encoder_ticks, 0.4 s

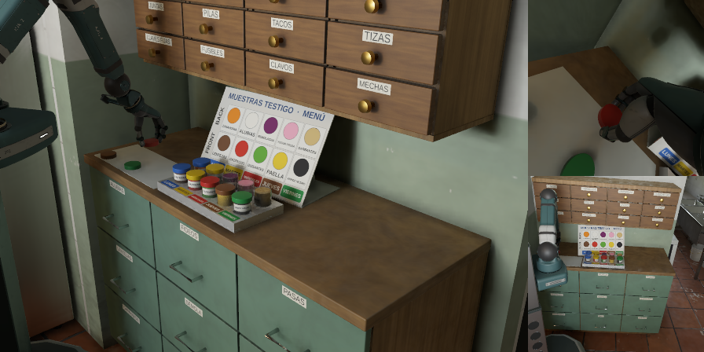R joints -67 38 120 -14 0, 246 489 917, 0 0 -100, 39 92 0, 46, tips 16 16 124, 21 77 125, 3 76 125. Torso joints 707. Base. Camera 1117 -1047 1500, -28 88 -38, 95 30 0
1281,2476,3408,1885,2052,46,16,16,124,21,77,125,3,76,125,707,0,0,2048

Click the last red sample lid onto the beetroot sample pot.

1407,2432,3429,1910,2048,31,16,23,123,20,72,124,4,73,124,707,0,0,2048
